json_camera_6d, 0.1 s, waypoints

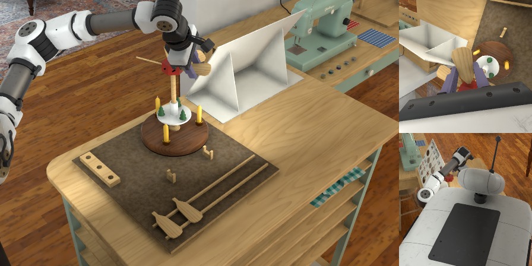R -15 -179 1273, 27 44 86, -24 89 -38, 34. Base. Camera 947, 2 -77 -64
{"arm": {"position": [-0.015, -0.179, 1.273], "rotation": [0.932, 0.097, -0.348, -0.235, 0.893, -0.383], "gripper": 0.034}, "base": [0.000, 0.000, 0.000]}

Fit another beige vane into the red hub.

{"arm": {"position": [-0.012, -0.183, 1.278], "rotation": [0.964, 0.028, -0.265, -0.136, 0.908, -0.397], "gripper": 0.000}, "base": [0.000, 0.000, 0.000]}
